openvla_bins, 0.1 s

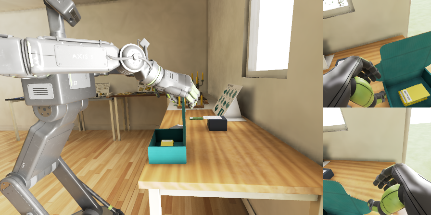R 68 -28 551, 23 57 79, 97 -9 -22, 33, tips 15 23 125, 21 71 126, 4 71 125, -13 71 122, -27 74 109. L 6 -68 900, 9 96 -28, -99 10 5, 31, tips 15 -25 124, 21 -70 125, 4 -71 125, -13 -71 122, -27 -74 109. Base. Camera 360, -4 -98 -18

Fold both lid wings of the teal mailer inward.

128 128 128 128 128 128 88 128 128 128 128 128 128 128 128 128 128 128 128 128 128 128 140 120 136 115 128 127 87 128 128 128 128 128 128 128 128 128 128 128 128 128 128 128 128 128 128
